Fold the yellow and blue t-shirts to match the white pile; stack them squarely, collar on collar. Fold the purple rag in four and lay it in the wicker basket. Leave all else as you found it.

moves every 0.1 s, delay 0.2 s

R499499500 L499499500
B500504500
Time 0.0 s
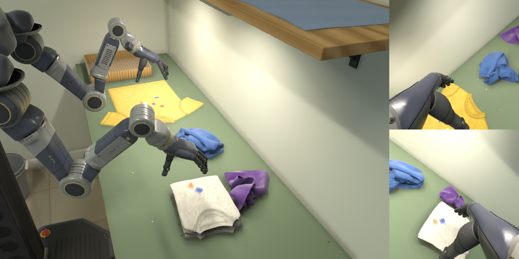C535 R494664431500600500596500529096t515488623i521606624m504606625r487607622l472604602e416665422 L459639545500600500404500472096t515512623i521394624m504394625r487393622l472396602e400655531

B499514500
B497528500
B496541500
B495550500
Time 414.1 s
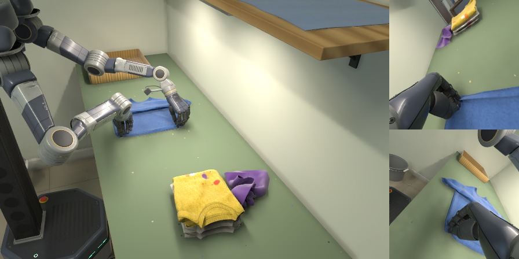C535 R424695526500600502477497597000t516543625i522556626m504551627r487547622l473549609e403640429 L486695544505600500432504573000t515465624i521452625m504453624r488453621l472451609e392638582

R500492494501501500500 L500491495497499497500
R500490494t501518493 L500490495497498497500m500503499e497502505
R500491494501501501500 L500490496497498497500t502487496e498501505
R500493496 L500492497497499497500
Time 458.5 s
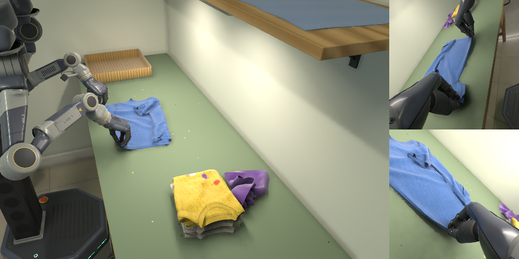C535 R429690504495600497589506545000t515539625i522551626m504550625r487547622l472549609e380647420 L392686567497600502407496536000t514465626i520452625m504453625r487453622l472451609e304666558

R506495502498500503500 L511482505501496503500m501505498
R506495502498500504500 L514483505501497503500
R505495502498500504500 L515485505501497504500
R505496502498500503500 L516487505501496503500
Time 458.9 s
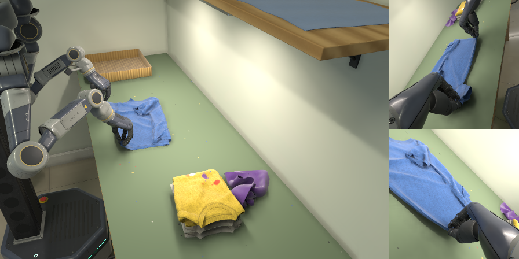C535 R431688504490599495588512545000t515539625i522551626m504550625r487547622l472549609e385647422 L397679569492600503405492531000t514465626i520452625m504453626r487453622l472451609e317671567

R505497502498500502500 L517489506501496502500
R505497502499500502500 L519491506500497503500
R505497502499499502500 L520491507500497503500
R505498502499499502500 L521492507501497502500
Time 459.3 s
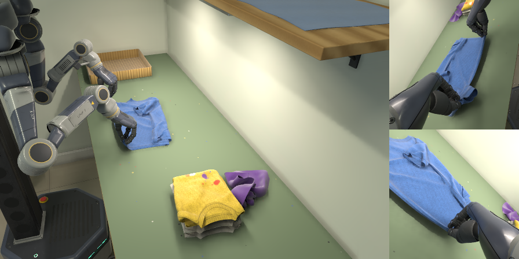C535 R434687505485599492588517545000t515539625i522551626m504550625r487547622l472549609e390647425 L405674572487599504404487526000t514465626i520452625m504453626r487453622l472451609e332672577

R505498502499500502500 L521493507501497502500
R504498502499500502500 L521495507500497502500
R505498502499499502500 L521496507500497502500
R505499503499499502500 L521499507501497502500e521493514
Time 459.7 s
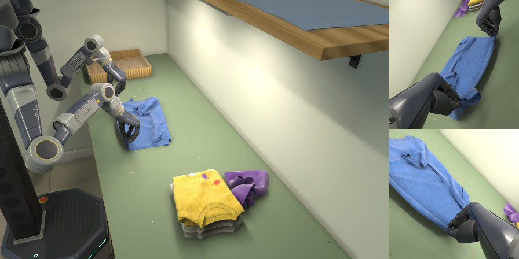C535 R436686506482598491587520545000t515539625i522551626m504550625r487547622l472549609e394646427 L414671575483598504404482521000t514465626i520452625m504453626r487453622l472451609e345670584

R505500502498499502500 L521502507501497502500
R505501502498499503500 L520505507500497502500
R505502502 L520507506500497502500
R505502502499500502500 L519509507501497502500
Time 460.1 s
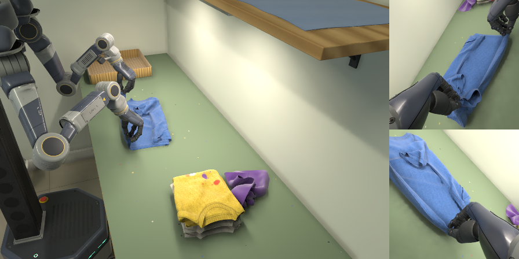C535 R439686507478597488585525546000t515539625i522551626m504550625r487547622l472549609e398644429 L424672578479598504404478516000t514465626i520452625m504453626r487453622l472451609e354667589

R505503502499500502500 L519510507501497502500
R504504502499499502500 L518512506500498502500
R504503502499499502500 L516513505500498502500
R504504502499500502500 L514514505501497502500
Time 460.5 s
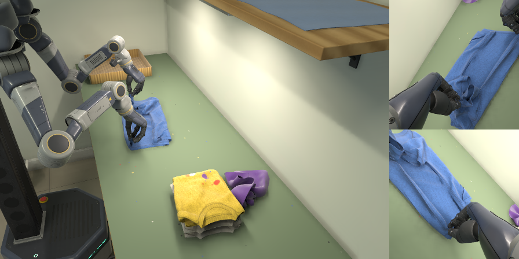C535 R441688507475596486584529547000t515539625i522551626m504550625r487547622l472549609e401644431 L433677581474597503404474512000t514465626i520452625m504453626r487453622l472451609e359665590

R503505502499500502500 L513515505
R503504501499500501500 L510514504500499501500
R502503501 L506510502500499501500
L502505501500499500500
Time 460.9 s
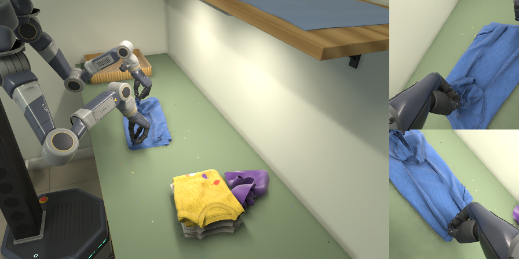C535 R443690508472595485583532546000t515539625i522551626m504550625r487547622l472549609e403644433 L439684583471596503405471509000t514465626i520452625m504453626r487453622l472451609e362663591

R499500500500500500500
hold
hold
R500499500 L501500500
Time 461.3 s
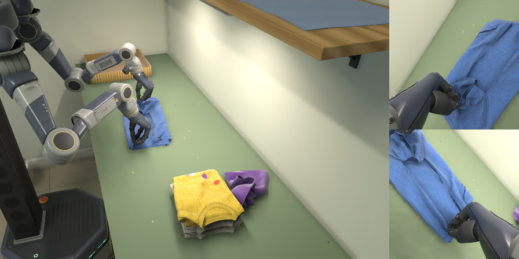C535 R443691508472595485583532546000t515539625i522551626m504550625r487547622l472549609e403644433 L440685583471596503405471508000t514465626i520452625m504453626r487453622l472451609e362663591

R501499500 L503500501
R503500501 L505501501
R504500502 L505502502
R504500501 L505502502
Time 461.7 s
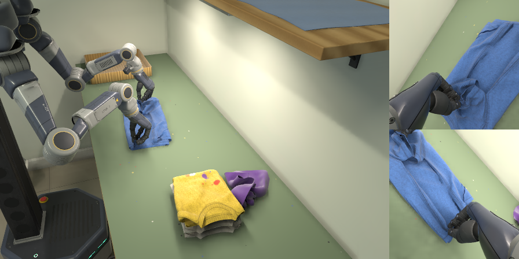C535 R444691508472595484583532546000t515539625i522551626m504550625r487547622l472549609e404643433 L441685583471596503405471508000t514465626i520452625m504453626r487453622l472451609e363663591

R503501501 L506502502
R503501501 L506502502
R504501501 L505503502
R504502501 L505503501
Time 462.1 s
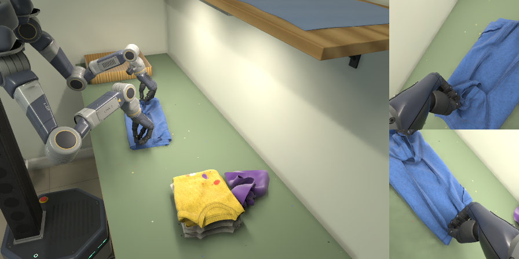C535 R447691509472595484583532546000t515539625i522551626m504550625r487547622l472549609e405643434 L444687584471596503405471508000t514465626i520452625m504453626r487453622l472451609e365662591

R503502501 L505503501
R502502501 L504503501
R501501501 L502502501
hold
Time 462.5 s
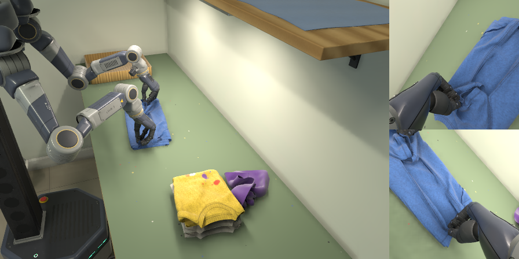C535 R448692509472595484583532546000t515539625i522551626m504550625r487547622l472549609e406643435 L447688584471596503405471508000t514465626i520452625m504453626r487453622l472451609e366661591

R499500500 L500500500
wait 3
Rt501512496i499495498m500501500r500504500l499504500 Lt502485495i500502499m500499499r500495500l499496501
Rt500499498i499506500m500509500r500511500l499510500 Lt502498498i501489502m500489500r500490500l499488501
Rt500490499i499513499m500513500r500515501l500516500 Lt501507499i501483502m500484500r499479502l500482500
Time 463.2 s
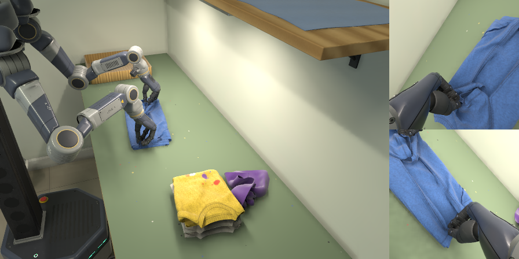C535 R449693509472595485583532546000t515539625i522552626m504550625r487547622l472549609e406643435 L447689584471596503405471508000t514465626i520452625m504453626r487453622l472451609e366661591

Rt501489499m500513500r501510499 Lt501509499i500482501m500487500r500485500
Ri500514499r500509500l500508500 Lm500490500l501492499
Rt500496500i500506499l501504500 Li500494499l501497499
Ri500501500r500504500 Li500499499
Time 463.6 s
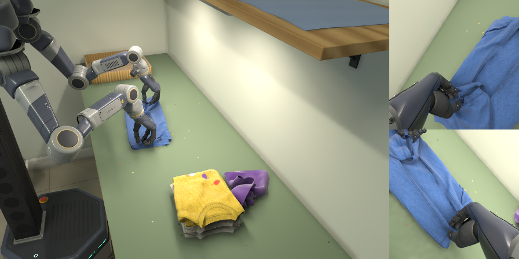C535 R449693509472595484583532546018t515530624i521562625m504564625r488561622l472565609e406643435 L447689584471596503405471508019t515471624i521436626m504438626r487435623l472433610e366661591

Lr500499500
hold
hold
hold
hold
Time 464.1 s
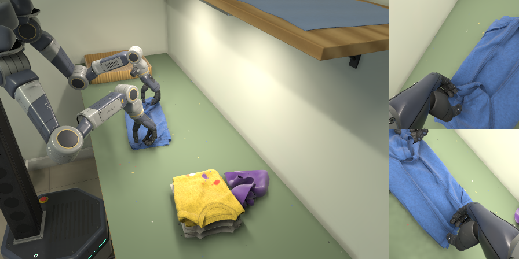C535 R449693509472595485583532546023t515528624i521565625m504566625r488566621l473567609e406643435 L447689584471596503405471508025t515473624i521434625m504434626r487433622l472432609e366661591

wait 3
R501497501t500491500i500509500m500509500r500509500l500509500e505495500 L501496500t500508500i500492500m500492500r500492500l500492500
R503494502t500490500i500510500m500510500r500510500l500510500 L503493499500500499500
R505492502501500498500 L505491499500500498500t500506500
R505490503501499497500 L506489500500501497500
R502487505502495497500 L505488501499504497500
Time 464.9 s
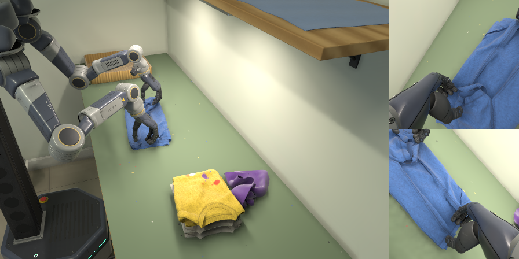C535 R450691510473595485583531546040t515519624i521574625m504575625r488575622l473577610e407642435 L449686584472596503404472508039t515480624i521426625m504426626r487426622l472424609e368660592

R497485508503490497500 L504488503499508496500
R493483513503487497500 L502488506499511496500
R491482519503486497500 L501488508499512496500
R489481525504486497500 L500489511499512496500
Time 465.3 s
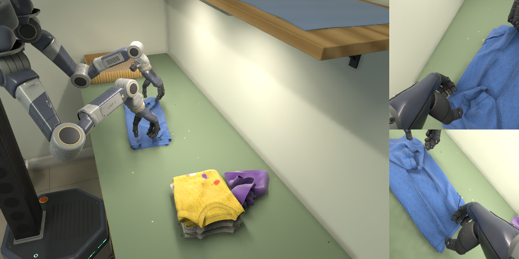C535 R450684514479597485577525558042t515518624i521575625m504575625r488576622l473577610e409640435 L451681585478597504405477519040t515481624i521426625m504426626r487425622l472424609e369659593

R488481529504485496500e513492510 L499489512498512496500
R487482532504485496500 L498490513498513496500
R486484534504486497500 L498492513499513496500
R485487534504486497500 L498494513499512497500
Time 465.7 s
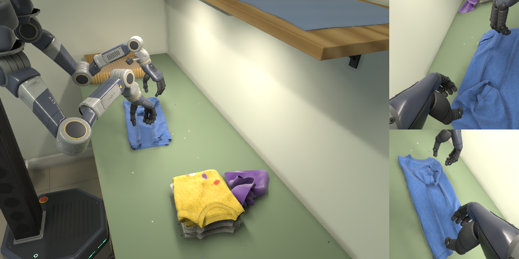C535 R446676526488598487563518575042t515518624i521575625m504575625r488576622l473577610e414637439 L452677591485599506409484538040t515481624i521426625m504426626r487425622l472424609e369657597

R485491534504485497500 L498495513498512497500
R486495533503486497500e512495520 L498497513498512497500
R486498531503487498500e511495520 L499499512499512498500
R485499532503487499500 L499499512499511498500
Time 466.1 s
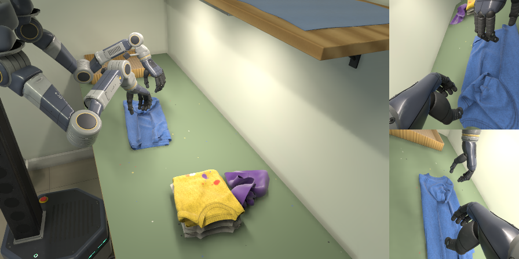C535 R440672542495599490546511588042t515518624i521575625m504575625r488576622l473577610e420635448 L452675596491599506417490555040t515481624i521426625m504426626r487425622l472424609e369656600

R484499533503488500500 L498499511498511498500
R483500533502488500500 L498499512498511499500
R483501534502488499500 L498499512499511499500
R483501536503488499500e506496529 L498500513499511499500
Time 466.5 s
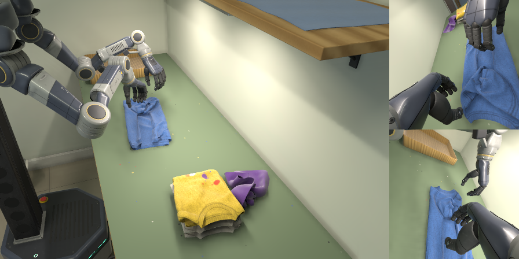C535 R433672557497600493527508596042t515518624i521575625m504575625r488576622l473577610e423634459 L452675602495600504428493569040t515481624i521426625m504426626r487425622l472424609e370653604

R481501537503487500500e506494530 L497499513498511498500
R481501537503487500500 L497499512498512498500
R480501538503488499500 L497499512499512499500
R479502539503488499500 L497499513499511499500
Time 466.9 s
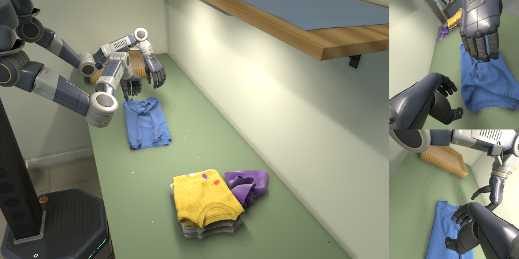C535 R426673574499600496508504600042t515518624i521575625m504575625r488576622l473577610e426632473 L451675608498600503442497581040t515481624i521426625m504426626r487425622l472424609e372649608

R479503538502488500500 L497499512498510499500
R483503531502491500500e497495530 L497499510498509499500
R488501522502494500500 L498499507499507499500
R494500511502496500500
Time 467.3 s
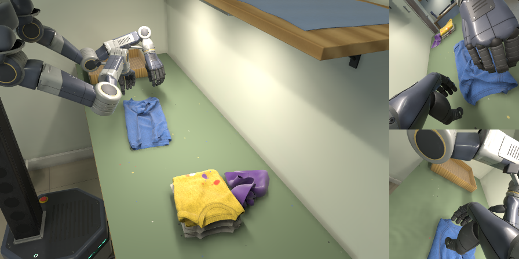C535 R418675591500600499491501600042t515518624i521575625m504575625r488576622l473577610e425631488 L450675613500600500455500589040t515481624i521426625m504426626r487425622l472424609e375645611

L499499499
hold
hold
hold
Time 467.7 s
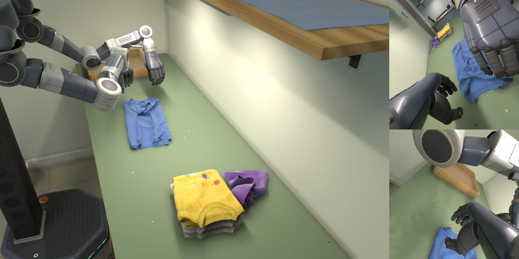C535 R416675594500600500487500599042t515518624i521575625m504575625r488576622l473577610e424631491 L450675614500600500458500591040t515481624i521426625m504426626r487425622l472424609e375644612

hold
R499500498
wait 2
R499499498
hold
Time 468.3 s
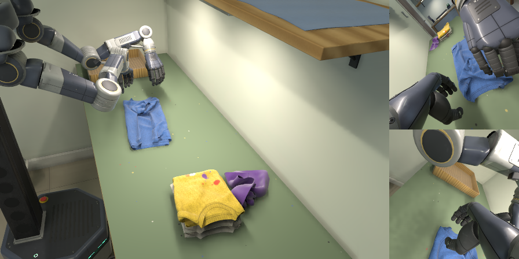C535 R416675593500600500487500599042t515518624i521575625m504575625r488576622l473577610e424631491 L450675614500600500458500591040t515481624i521426625m504426626r487425622l472424609e375644612

hold
R500505502500499499500 L498505496500501500500t500501500i500499500m500499500r500499500l500498500
R500512505500497499500 L498512493500502500500
R499519507500495500500 L497519490500503500500
R499522508500494500500 L497523489499504499500
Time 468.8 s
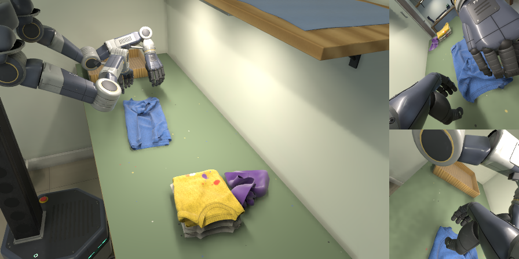C535 R416678595500600500485500599042t515518624i521575625m504575625r488576622l473577610e424632492 L450678613500600500459500591041t515481624i521425625m504425626r487424622l472422609e374645611

R499522506500495500500 L498522492499504499500
R500519502500496500500 L498519495499503500500
R500517500500497500500 L499516496
R499516500500498500500 L499515497500501499500
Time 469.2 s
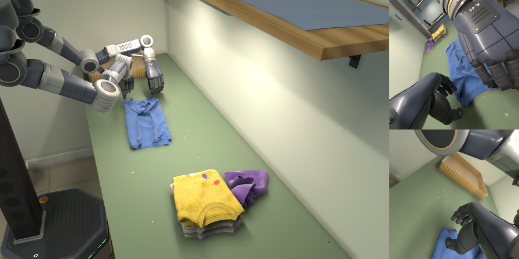C535 R416687598500600499478501597042t515518624i521575625m504575625r488576622l473577610e420635496 L449688610500600498464502593042t515481624i521425625m504425626r487424622l472422609e373648609

R500513499500498499500e498501504 L499514499500501499500
R500511499 L498512499
R499508499500499500500 L499507499499501500500
R499505499 L499504499
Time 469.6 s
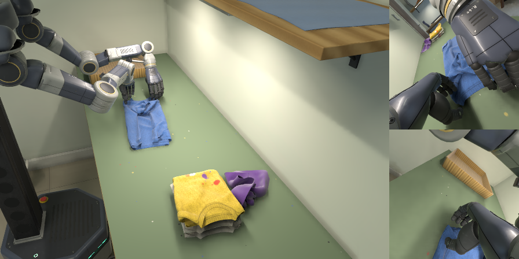C535 R417694598501600499475501597042t515518624i521575625m504575625r488576622l473577610e419636497 L449694609501600498465502594042t515481624i521425625m504425626r487424622l472422609e373648608

R499502499 L499502499
hold
Lm500499500
hold
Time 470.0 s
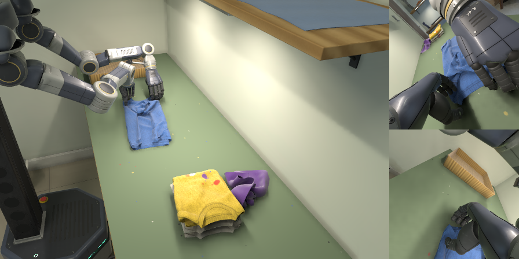C535 R416695598500600499474501597042t515518624i521575625m504575625r488576622l473577610e418637497 L449695609501600496466504594041t515481624i521425625m504425625r487424622l472422609e373648608

Rt500505500i500496500m500496500r500496500l500497500 Lt500496500i500504500m500504500r500505500l500505500
Ri500495500r500495500l500496500 Lt500495500i500505500r500506500l500506500
Rt500505500i500495500m500496500r500495500 Lr500506500l500506500
R500500499500500500500t500505500i500495500m500496500r500495500l500496500 Lt500496500i500505500m500505500r500506500l500506500
Ri500495500m500496500r500495500l500496500 L499501500t500497500i500505500r500506500l500505500
Rt500505500i500495500m500496500r500495500l500496500 Lt500497500i500505500m500505500r500506500l500505500
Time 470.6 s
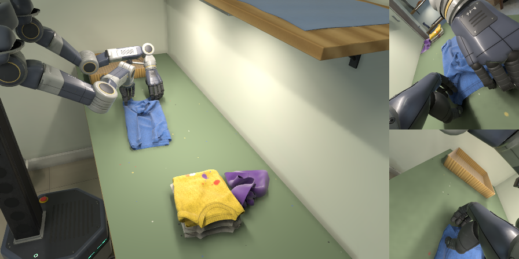C535 R417695598500600498474502597036t515520624i521570625m504571625r488571621l473574610e419637497 L449695609501600496466504594034t515477624i521429625m504428625r487430622l472428609e373648608

Rt500505500i500495500m500496500r500495500l500495500 Lt500496500i500506500m500505500r500506500l500505500
Rt500506500i500495500m500496500r500495500l500495500 Lt500496500i500506500m500505500r500506500l500505500
R499501500t500506500i500495500m500496500r500495500l500494500 Lt500496500i500506500m500505500r500506500l500505500
Rt500507500i500495500m500496501r500495500l500494500 Lt500496500i500507499m500505500r500506500l500504500
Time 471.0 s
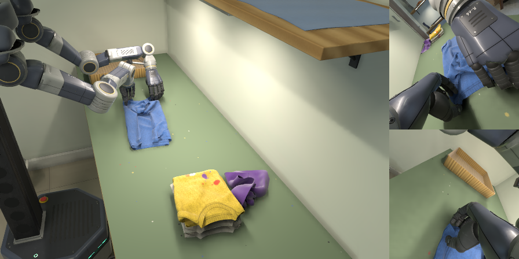C535 R417695598500600498474502597027t515523625i521564625m504566625r488565622l472568610e419636497 L449695609501600496466504594025t515473624i521434626m504432625r487438622l472435609e374648608

Rt500503499i500495500m500496500r500495500l500494500 Lt500496500i500508499m500505500r500506500l501505500
Ri500495500m500495500r500495500l500494500 Lt500496500i500507499m500505500r500506499l501505500
Ri500494500m500494500r500495500l500494500 Lt500496500i500506500m500506500r500506499l500504500
Ri500494500m500495500r500495500l500494500 Lt500495500i500505500m500506500r500506500l500504500
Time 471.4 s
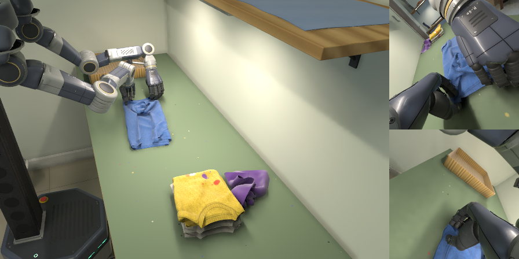C535 R417695598500600498474502597020t515525625i521558626m504561625r488559622l472560610e419636498 L449695609501600496466504594015t515469624i521441625m504436626r487446622l472441609e374648608

Ri500493500m500494500r500495500l500494500 Lt500495500i500506500m500500499r500505500l500504500
Ri500493499m500494500r500494500l500494500 Lt500495500i500507499l500505500
Ri500494498m500494499r500494500l501495499 Lt500495500i500507499l500505500
Rm500493499 Lt500495500i500507498l500504500
